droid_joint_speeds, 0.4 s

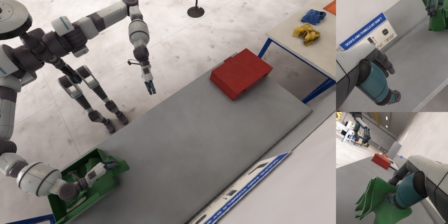R joints 97 34 -92 65 -20 56 87, 818 -26 987, -1 56 -83, 0 83 56, 2, tips 24 45 154, 33 70 155, 5 66 155. L joints 126 107 -118 133 57 -31 24, 519 444 1025, 30 -7 -95, -92 25 -31, 48, tips 21 -24 154, 30 -92 155, 6 -93 155. Torso joints 499. Base. Camera 1151 234 1988, -38 19 -90, 58 81 -7

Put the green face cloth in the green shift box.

[0.00, 0.06, 0.00, -0.02, -0.02, 0.07, -0.03, 1.00, 0.000, 0.000, 0.000, 0.000, 0.000, 0.000, 0.000, 0.000, 0.000, 0.00, 0.00, 0.00, 0.00, 0.00, 0.00, 0.00, 0.59, 0.000, 0.000, 0.000, 0.000, 0.000, 0.000, 0.000, 0.000, 0.000, 0.000, 0.000, 0.000, 0.000]
